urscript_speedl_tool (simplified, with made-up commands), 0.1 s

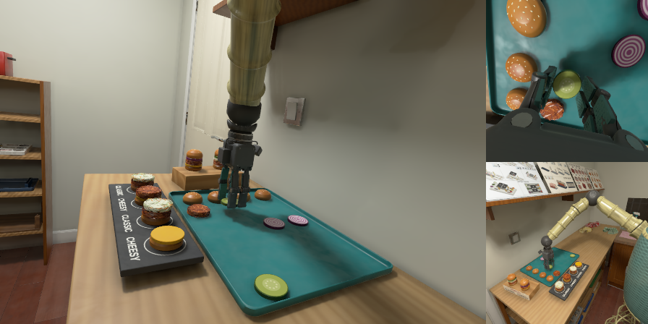R 3 235 656, 0 100 0, 48 0 -88, 48. Base. Camera 285, 3 21 98, 99 -14 0

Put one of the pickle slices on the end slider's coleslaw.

speedl(in_tool([-0.130, -0.083, -0.143, 0.00, 0.00, 0.00]), a=5)
rq_move(148)
set_base([0.000, 0.000, 0.00])
